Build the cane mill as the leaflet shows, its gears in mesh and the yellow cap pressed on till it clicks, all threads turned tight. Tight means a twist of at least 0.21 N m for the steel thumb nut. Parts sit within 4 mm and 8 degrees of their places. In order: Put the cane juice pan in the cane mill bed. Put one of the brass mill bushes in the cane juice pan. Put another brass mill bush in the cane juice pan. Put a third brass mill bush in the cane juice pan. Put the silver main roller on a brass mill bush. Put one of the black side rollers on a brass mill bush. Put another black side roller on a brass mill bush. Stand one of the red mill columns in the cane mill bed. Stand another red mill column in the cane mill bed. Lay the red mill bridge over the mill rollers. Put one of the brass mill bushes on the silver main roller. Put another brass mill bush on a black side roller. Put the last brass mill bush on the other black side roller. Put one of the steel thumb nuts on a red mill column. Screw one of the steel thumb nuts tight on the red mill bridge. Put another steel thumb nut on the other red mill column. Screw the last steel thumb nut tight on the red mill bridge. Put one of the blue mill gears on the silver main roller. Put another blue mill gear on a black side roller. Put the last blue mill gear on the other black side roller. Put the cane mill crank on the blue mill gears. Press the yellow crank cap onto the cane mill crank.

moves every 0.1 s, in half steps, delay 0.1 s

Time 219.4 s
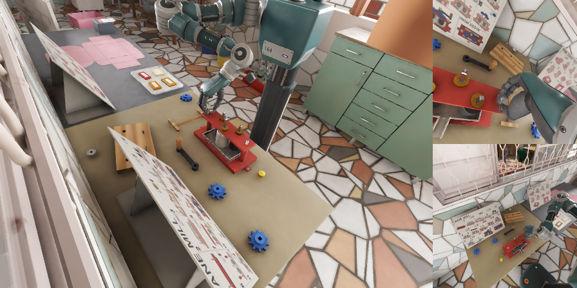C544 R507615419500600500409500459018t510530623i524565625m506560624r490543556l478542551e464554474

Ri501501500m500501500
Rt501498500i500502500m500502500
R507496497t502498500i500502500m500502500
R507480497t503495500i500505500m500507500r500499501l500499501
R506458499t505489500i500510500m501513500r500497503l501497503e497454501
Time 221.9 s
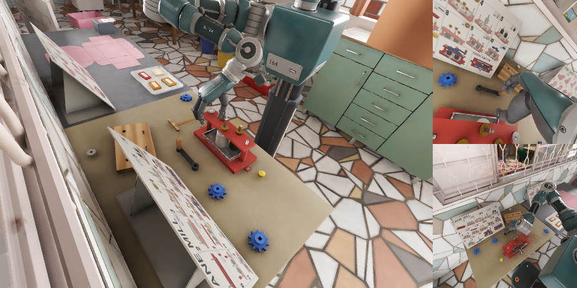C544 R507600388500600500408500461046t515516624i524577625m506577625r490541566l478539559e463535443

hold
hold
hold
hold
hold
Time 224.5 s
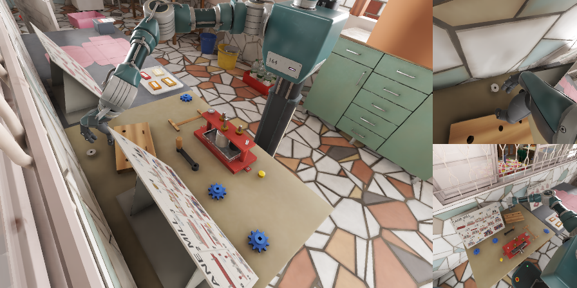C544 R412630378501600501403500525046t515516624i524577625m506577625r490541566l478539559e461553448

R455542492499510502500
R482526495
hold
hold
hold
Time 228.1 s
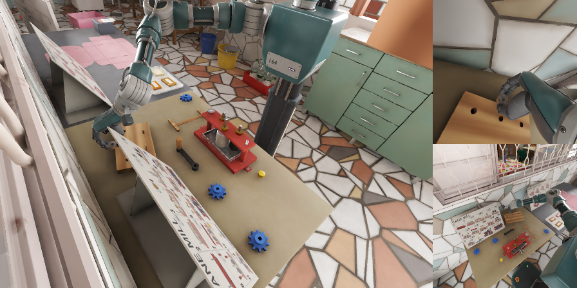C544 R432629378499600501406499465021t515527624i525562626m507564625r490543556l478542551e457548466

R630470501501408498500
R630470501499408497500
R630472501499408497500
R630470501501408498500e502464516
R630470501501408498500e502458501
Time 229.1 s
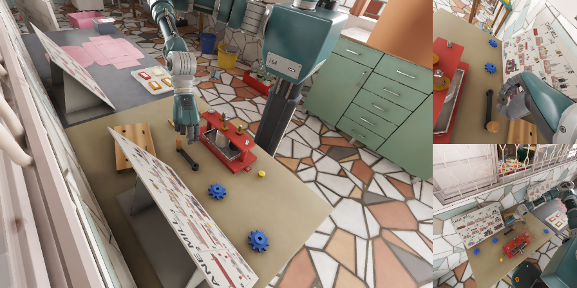C544 R498614379499600501541501409020t516527624i525562625m506564625r490543556l478542551e458534468

R630470501501408498500
R630470501501408498500e511522414
R629472500501410498500e519522398
R617480500501420498500e526520398
R585498498500442496500t501519495e526522419
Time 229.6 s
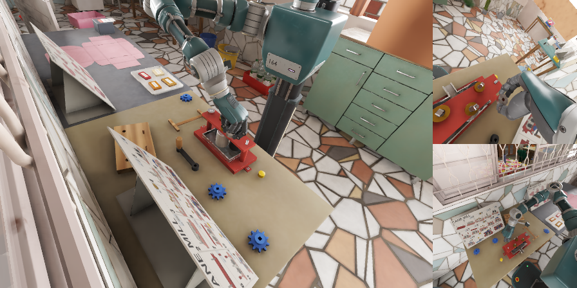C544 R531606379499600501594502466020t516527624i525562625m506564625r490543556l478542551e462537445

R550516499501466498500e518524450
R521510501501486498500
R509504501i498490497m500493497
R503500499t501514496i498493498m501495498
hold
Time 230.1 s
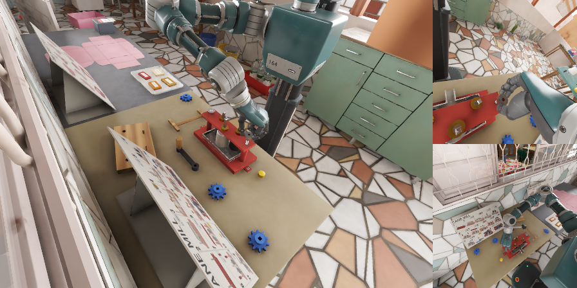C544 R540608379500600501599500488020t515527624i525562625m506564625r490543556l478542551e464540439

Ri498492498
hold
R503500499
hold
hold
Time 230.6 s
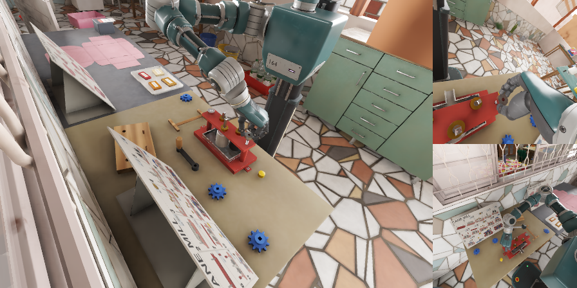C544 R540608379500600501599500487021t515527624i524562626m507564625r490543556l478542551e464540439

R504504498497500501500
R504508498
R503512499
R503514499
R503514499
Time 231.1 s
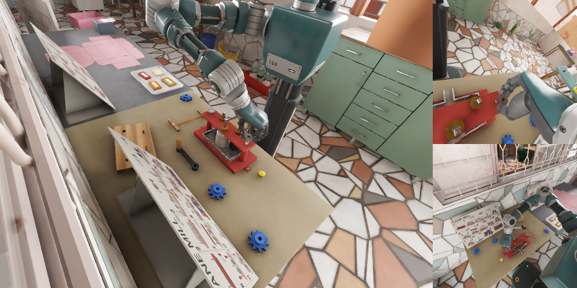C544 R540611379500600500599500487021t515527624i524562626m507564625r490543556l478542551e464542438

R504512500
R503510502t502516496i498491497m499493497
Rt503518495i498491497m499492497
Rt504520494i498491497
hold
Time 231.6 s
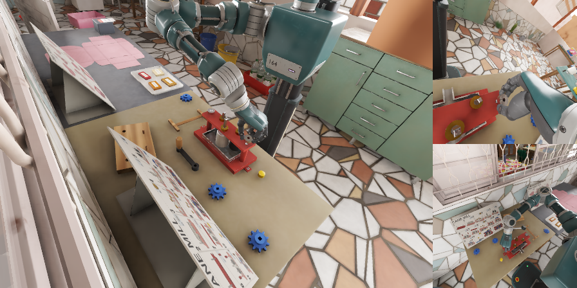C544 R540611379500600500599500487020t515527624i524561625m506563625r490543556l478542551e464542438

R502506501
R503498502
R503490502
R503490502
hold
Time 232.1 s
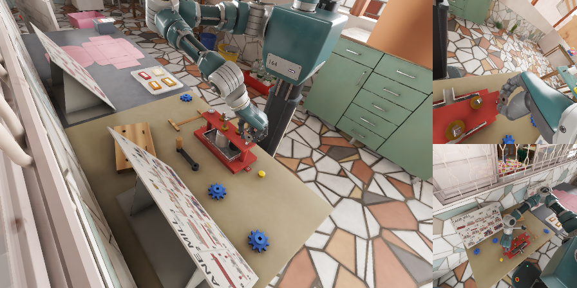C544 R540610379500600500599500487020t516527624i524562626m506564625r490543556l478542551e464542439

hold
hold
R503502499492500502500
R503506499487500501500t501519495i498489497
R503508502490500501500
R503510502e498500503
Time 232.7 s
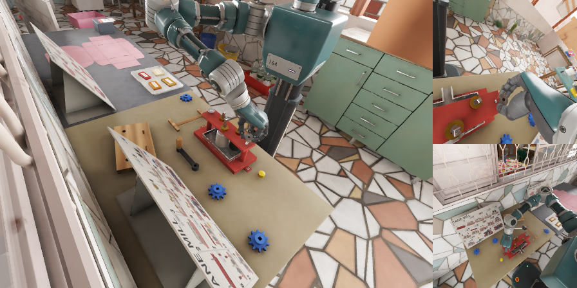C544 R540611379499600494599500487020t516528624i524562626m506564625r490543556l478542551e464542440

R503510499t500513497i499492498m500494498
R503512499t501516496i499491497
Rt501518495m500493497
Rt502520494i498490496m500492496
R502510501i498490497m500492497
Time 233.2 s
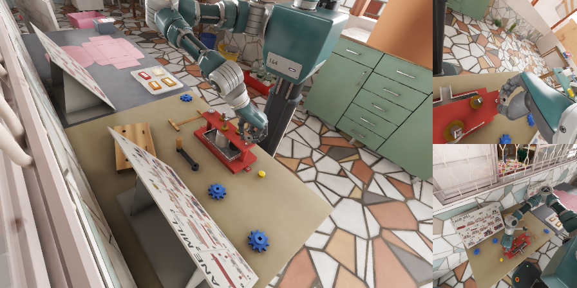C544 R540611379500600493599500487020t515527624i524561626m506564625r490543556l478542551e464542440

hold
hold
R502504501
R502498501
R502494501
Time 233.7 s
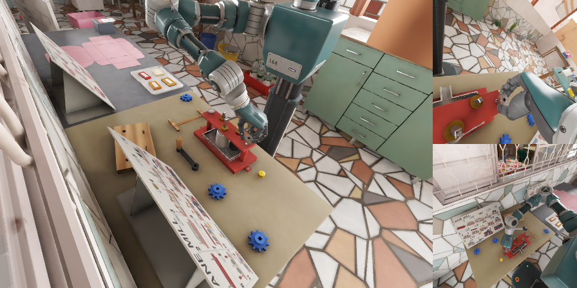C544 R540611379499600493599500487020t515528624i524562626m506564625r490543556l478542551e464542440

R502490501
Rt502513497i499492498m500494498
R504496500
hold
Ri498492497
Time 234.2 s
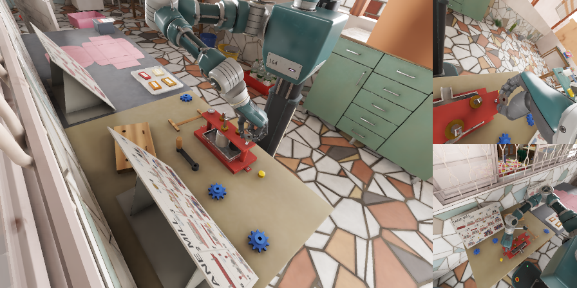C544 R540610379499600494599500487021t515527624i524562626m506564625r490543556l478542551e464541440

R503500499497500501500
R504502500494500501500
R505506503493500500500
R503508502
R502510501497500501500
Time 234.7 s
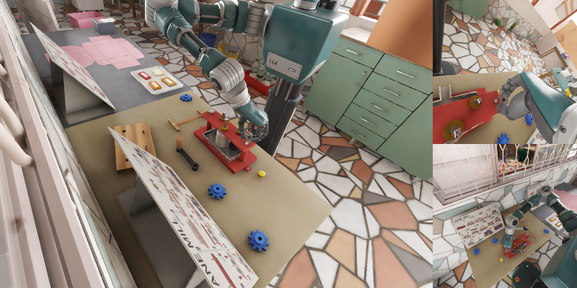C544 R540611379499599490599499487021t515527624i524562626m506564625r490543556l478542551e463542441

hold
Rt501515496
R501504498t501517495i499491497m500493497
R504504498t502519495m500492497
R504504500i498490497
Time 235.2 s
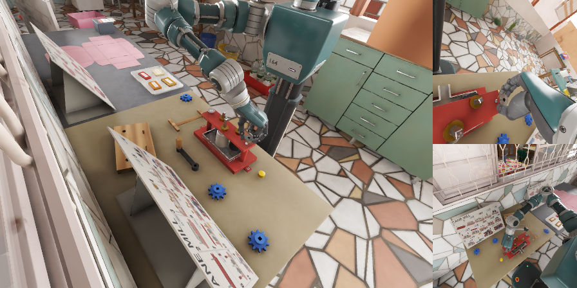C544 R540611379499599489599500487020t515527624i524562626m507564625r490543556l478542551e463542441

Rt502520494
R503504502m499492497
R502504504
hold
R501504503
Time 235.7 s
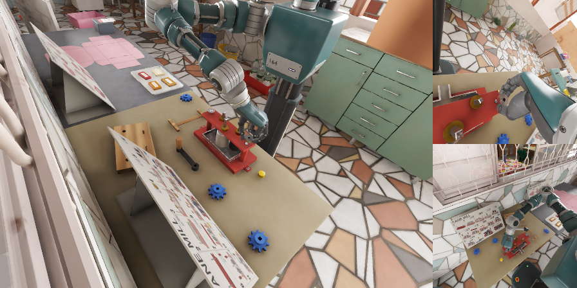C544 R540611379499599489599500487020t515528624i524561626m506564625r490543556l478542551e463542442

R499504502
R498504499
R499504497
R502504497
R505504496
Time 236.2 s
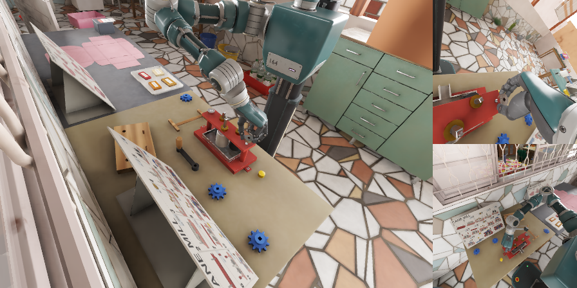C544 R540611379499599489599499488020t515528624i524562626m506564625r490543556l478542551e463542442

R507504497
R506504502
R507504504
R503504507
R500504507
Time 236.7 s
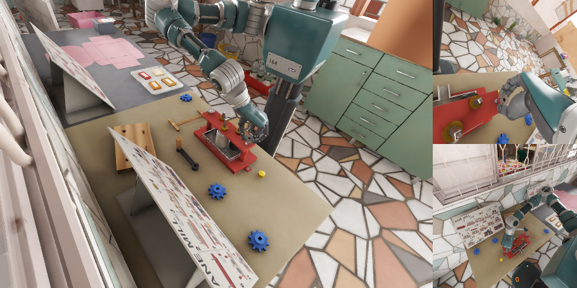C544 R540611379499599489599500487020t515528624i524561626m506564625r490543556l478542551e463542441

R498504506
R496504502
R497504498
R499504494
R503500495t502517496
